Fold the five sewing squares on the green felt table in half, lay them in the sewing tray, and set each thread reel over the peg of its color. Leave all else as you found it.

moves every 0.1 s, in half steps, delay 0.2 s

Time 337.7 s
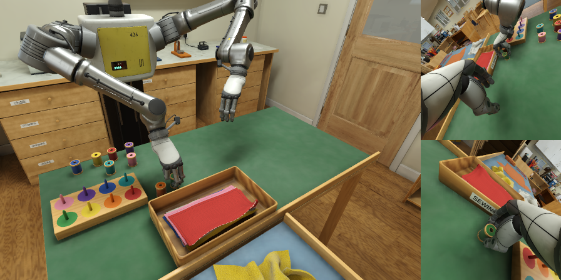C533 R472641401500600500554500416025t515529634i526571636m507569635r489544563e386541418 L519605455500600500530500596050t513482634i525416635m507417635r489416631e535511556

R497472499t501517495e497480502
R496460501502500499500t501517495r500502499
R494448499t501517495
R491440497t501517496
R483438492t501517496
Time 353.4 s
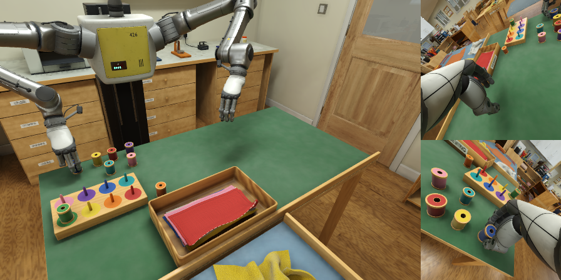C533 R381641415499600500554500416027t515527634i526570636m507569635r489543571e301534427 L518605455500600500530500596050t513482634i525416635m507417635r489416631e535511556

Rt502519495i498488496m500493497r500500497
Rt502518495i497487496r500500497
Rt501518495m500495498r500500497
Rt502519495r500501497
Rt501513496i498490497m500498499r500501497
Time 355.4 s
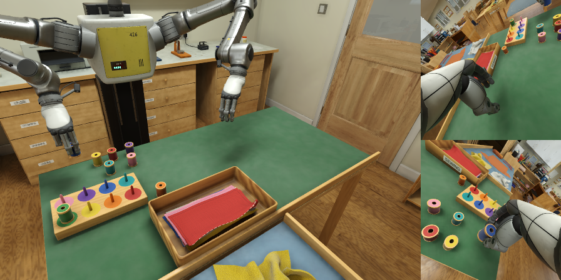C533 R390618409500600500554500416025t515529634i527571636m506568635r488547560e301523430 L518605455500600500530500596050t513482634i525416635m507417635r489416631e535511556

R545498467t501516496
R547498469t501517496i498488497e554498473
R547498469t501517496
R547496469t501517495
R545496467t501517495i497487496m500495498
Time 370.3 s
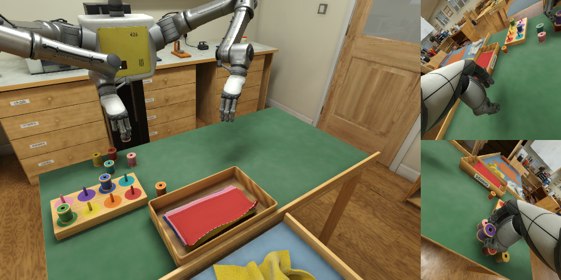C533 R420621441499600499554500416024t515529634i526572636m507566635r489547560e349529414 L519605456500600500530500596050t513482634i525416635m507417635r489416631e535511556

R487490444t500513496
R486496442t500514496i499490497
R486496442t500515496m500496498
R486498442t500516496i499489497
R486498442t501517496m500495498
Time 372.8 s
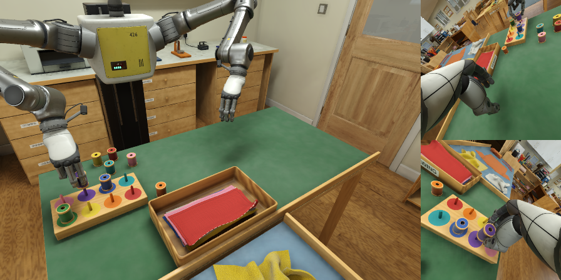C533 R406622378499600500554500416023t515529634i526572636m506565634r489547560e319528419 L518605455500600500530500596050t513482634i525416635m507417635r489416631e535511556

Rt500516496e506496498
Rt500516496
Rt500516496
Rt500516496
Rt500516496
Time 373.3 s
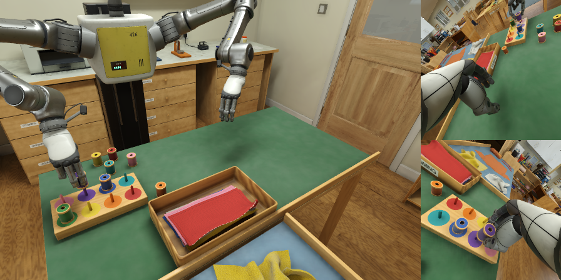C533 R406622378499600500554500416023t515529634i526572636m507566634r489547560e319527420 L518605455500600500530500596050t513482634i525416635m507417635r489416631e535511556

Rt500516496
R501498504t500516496
Rt500516496
Rt500516496
Rt500516496
Rt500516496
Rt500516495
R501498502502502499500t500516495
R500500500t500516495
R500502500t500516496
R500506500t500516496
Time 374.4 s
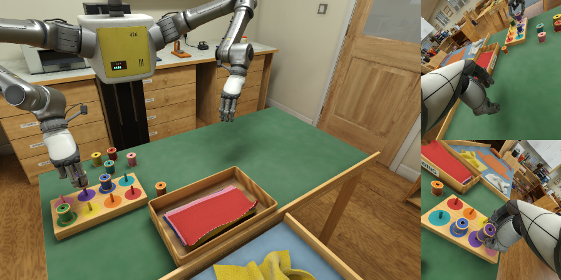C533 R406622378500600500554500416023t515530634i526572636m507566634r489547560e320527419 L518605455500600500530500596050t513482634i525416635m507417635r489416631e535511556

R501508502t500516496
R499508503t500516496
R499508503t500516496
R499508503t500516496
R499508503t500516496
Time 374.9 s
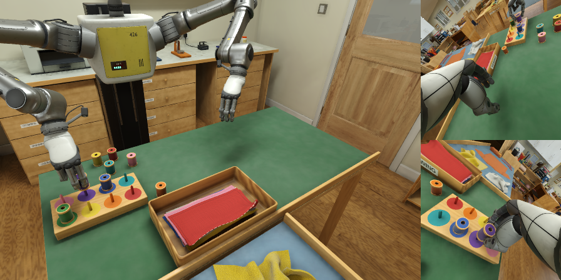C533 R406624378500600500554500416023t515529634i526572636m507566634r489547560e320529419 L518605455500600500530500596050t513482634i525416635m507417635r489416631e535511556

R499508503t500516496
R499508503t500516496
R498508501t500516495i497487496m500497499
R498508501t500516495
R499510503t500516496
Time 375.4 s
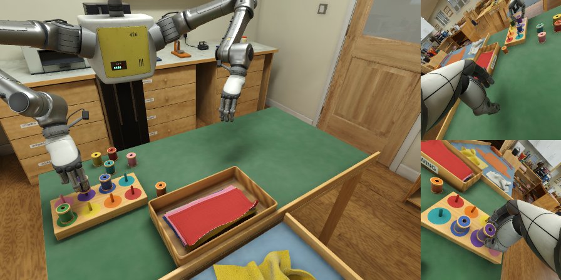C533 R407627378500600500554500416023t515529634i526572636m507566634r489547560e321530418 L518605455500600500530500596050t513482634i525416635m507417635r489416631e535511556

R499510503t500516496
R499508503t500516496
R499508503t500516495
R499508503t500516495
R499508503t500516496
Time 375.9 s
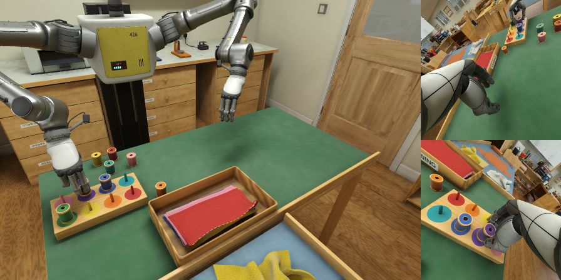C533 R406630378500600500553500415023t515529634i525572635m507566634r489547560e322532418 L518605455500600500530500596050t513482634i525416635m507417635r489416631e535511556

R499508503t500516496
R498508501t500516496
R498508501t500516496
Rt500516496
Rt500516496
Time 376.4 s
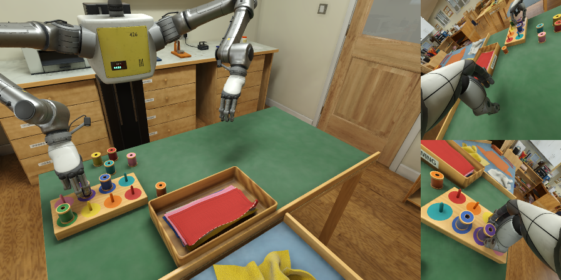C533 R406632378500600500554501416023t515529634i525572635m507566634r489547560e322533417 L518605455500600500530500596050t513482634i525416635m507417635r489416631e535511556

Rt500517496i499488497
Rt500517496
Rt500513497i499491498m500498500
Rt500504499i499497499m500499500
R501502502t500499500i499500500m500500499
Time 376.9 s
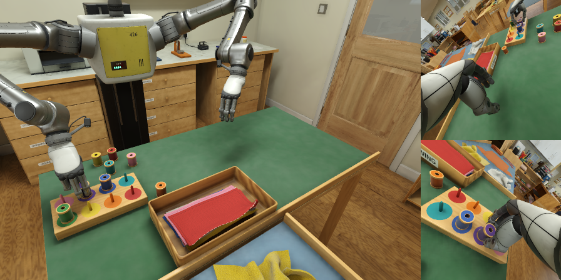C533 R406633378500600500553500415023t515529634i526571635m507566634r489547560e322533417 L518605455500600500530500596050t513482634i525416635m507417635r489416631e535511556

Ri499501500m500501500
R499500503t500499500
Ri500501500m500502501
Rt500498500i500503500m500503500
Rt499494500i500507500m500509500r500499503
Rt499493500i500508500m500512500r500497506
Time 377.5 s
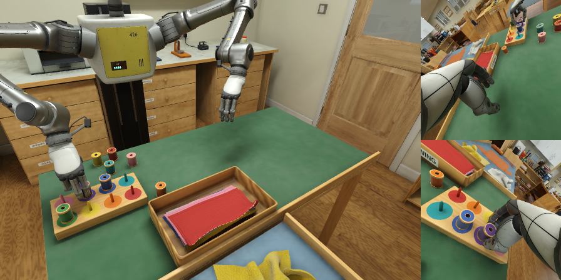C533 R406633378500600500553500416028t515526634i525573636m507567635r489547560e323534417 L518605455500600500530500596050t513482634i525416635m507417635r489416631e535511556

Rt499496500i500504500r500497507
Rt500499500r500498507
hold
Rr500500503
hold
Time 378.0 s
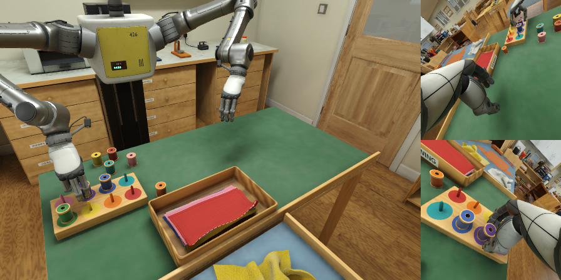C533 R406633378500600500553500416044t514520634i525581636m507580635r489543569e323533417 L518605455500600500530500596050t513482634i525416635m507417635r489416631e535511556

Rm500501501
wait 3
R499490503
R499480503499500498500
R499468503
R500460507
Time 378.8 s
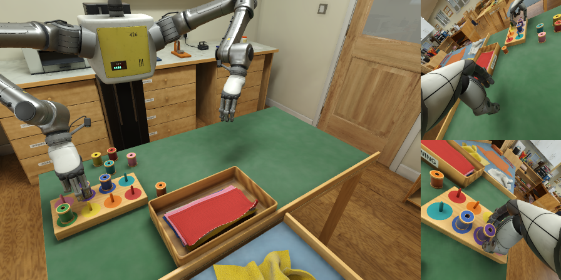C533 R406631378500600500553500415044t514521634i525581636m507581636r489543571e322533418 L518605455500600500530500596050t513482634i525416635m507417635r489416631e535511556

R503456522
R503458537
R504470550500498500500e497480507
R506484556
R507496560
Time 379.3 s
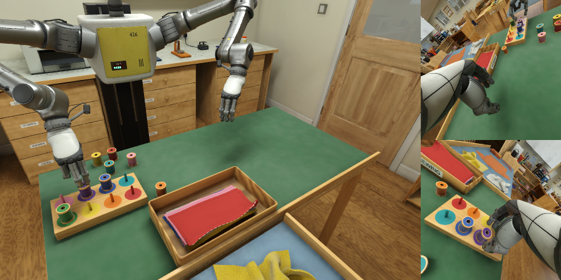C533 R407622384501600500554499416044t514521634i525581636m507581636r489543571e318527420 L518605455500600500530500596050t513482634i525416635m507417635r489416631e535511556

R508500559
R508502559
R507502560
R507506560
R506512559
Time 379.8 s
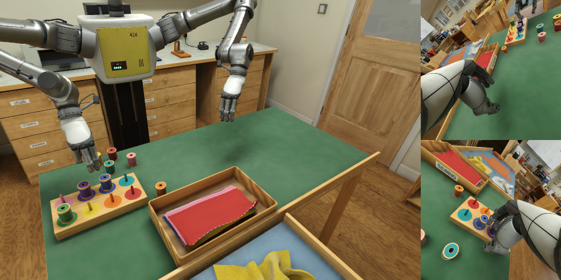C533 R409622398501600500554499416044t514521634i525581636m507581636r489543571e319527420 L518605455500600500530500596050t513482634i525416635m507417635r489416631e535511556

R506520556
R506526552
R504528543
R503528534e528516488
R503526522
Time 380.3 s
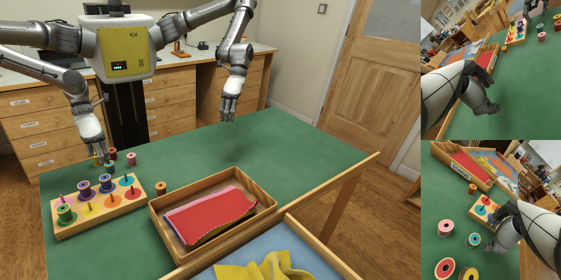C533 R411627412501600500554499416044t514521634i525580636m507581636r489543571e323530418 L518605455500600500530500596050t513482634i525416635m507417635r489416631e535511556

R501520512
R499510506
hold
hold
R499502503
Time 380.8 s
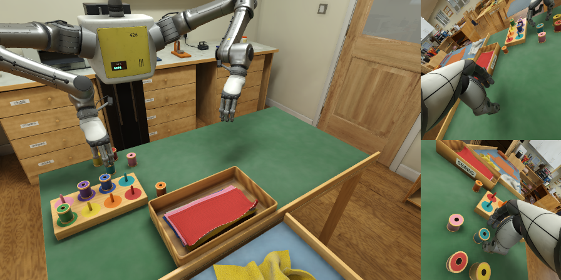C533 R411632416501600500554500416044t514521634i525580636m507581636r489543571e327533416 L518605455500600500530500596050t513482634i525416635m507417635r489416631e535511556

R501506502
R501510502
R499512503
R499516503
R499518503
R500518500
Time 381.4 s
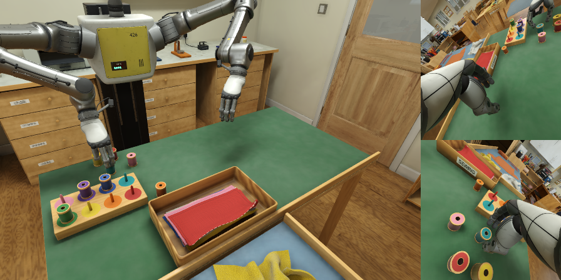C533 R411634416501600500554500416044t514521634i525580636m507581636r489543571e328535415 L518605455500600500530500596050t513482634i525416635m507417635r489416631e535511556

R498518501
R499516503
R499514503
R499510503
R498508501
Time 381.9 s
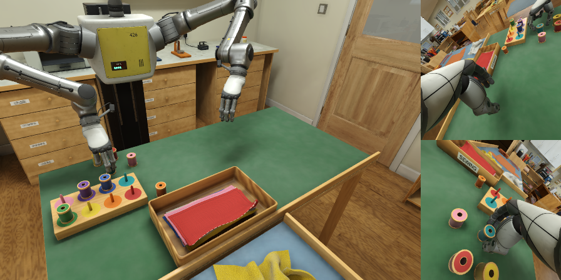C533 R412640416501600500554500416044t514521634i525580636m507581636r489543571e330539414 L518605455500600500530500596050t513482634i525416635m507417635r489416631e535511556

hold
hold
hold
Rt501504500i500496500m500495500
Rt501505500i500494500m500494500
Rt501505500i500494500m500494500
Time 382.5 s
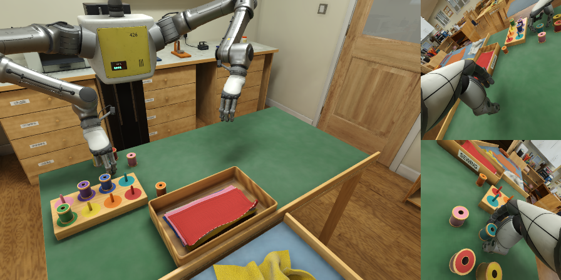C533 R411641416501600500554500416044t514521634i525580636m507581636r489543571e330540414 L518605455500600500530500596050t513482634i525416635m507417635r489416631e535511556

Rt501504500i500494500m500494500
Rt501504500i500494500m500494500
Rt501504500i500494499m500494499
Rt500499500i500499499m500494499
Rt500505499i500497499m500497499
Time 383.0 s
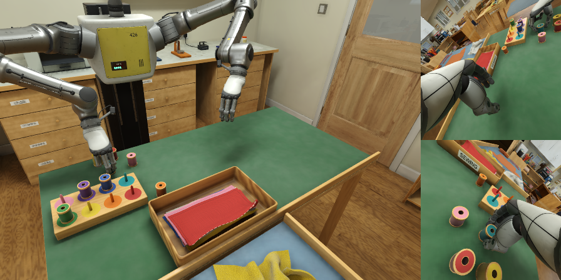C533 R411641416501600500554500416029t515527634i525572636m507572636r489543571e330540414 L518605455500600500530500596050t513482634i525416635m507417635r489416631e535511556

Rt501513497i499494499m499496498r500500498
Rt502520495i499491498m499494497r500500497
Rt502519495m499493497r500500497
Rt501518495i499490497m500492497r500500497
Rt501517495r500500497
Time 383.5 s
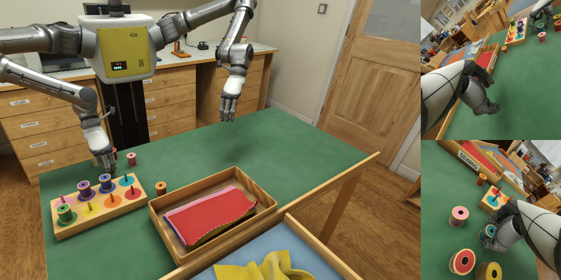C533 R411641416501600500554500416026t515528634i526571636m506569635r489544569e330540414 L518605455500600500530500596050t513482634i525416635m507417635r489416631e535511556

Rt501517496r500500497
Rt501517495r500501497
Rt501518495r500501497
Rt501518495r500501497
R499494503t501518495
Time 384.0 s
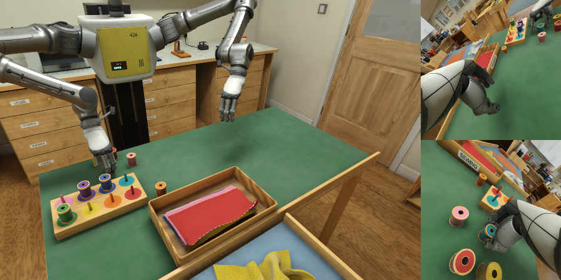C533 R411641416501600500554500416026t515528634i526570635m507569635r489544564e330540414 L518605455500600500530500596050t513482634i525416635m507417635r489416631e535511556

R499486503t501518495r500501498
R498474501t501518495
R498462501499500503500t501518495r500502499
R501452502t501518495
R504444499t501518495
